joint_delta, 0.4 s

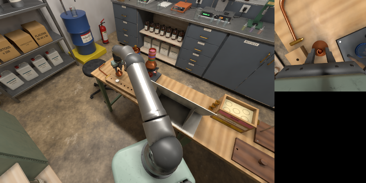R joints 4 69 8 48 -6 53 -11, 784 -4 63, 17 4 -98, 21 -98 0, 34. Torso joints 542. Base. Head -21 53. Camera 2 123 765, 56 -22 -80, -36 -93 0

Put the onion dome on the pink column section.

R500500500500500500500475
